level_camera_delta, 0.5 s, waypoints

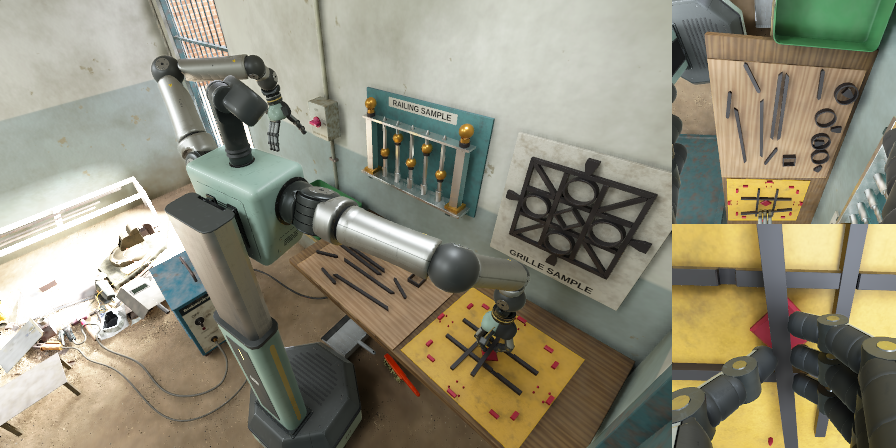R 387 993 577, 0 100 0, -70 0 71, 7, tips 0 -14 144, 23 11 146, 0 11 146, -23 11 147. L -246 569 1268, 17 98 -7, 74 -8 67, 126, tips 0 76 145, 23 -74 147, 0 -74 147, -23 -74 147. Base. Camera 1058, -6 63 78, 100 10 0

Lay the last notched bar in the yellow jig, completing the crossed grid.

R526522462500513499493t500512495i500493497m500493497r500492497 L500501501500500500500 B500501500
